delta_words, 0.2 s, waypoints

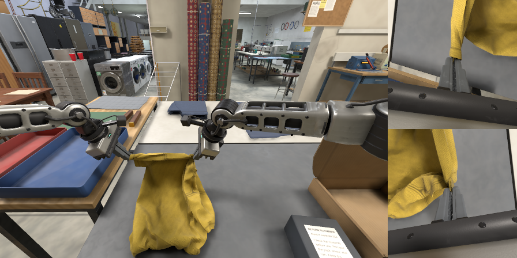R 11 346 415, -34 89 30, 1 -31 95, 4. L -236 346 414, 34 89 30, 1 31 -95, 2. Base. Head 0 30. Camera 507, 0 50 87, 100 0 0

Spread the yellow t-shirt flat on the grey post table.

R down 28 away 20 tipaway 2 tipright 1 close 1 L down 28 away 20 tipaway 3 ccw 1 tipleft 1 open 1 B500500500
